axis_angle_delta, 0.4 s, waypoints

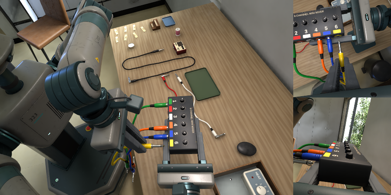R 696 37 1078, -34 94 0, 94 34 3, 70. L 618 -67 1103, 26 10 -96, 34 -94 0, 11. Camera 777 -232 1601, -33 50 -80, 91 38 -14

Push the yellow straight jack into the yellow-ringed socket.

right position: 0.0 0.0 0.1; rotation: -0.11 0.99 -0.08 0.4; gripper: 6.0
left position: 0.0 0.1 0.1; rotation: -0.66 0.67 0.34 0.1; gripper: 0.0
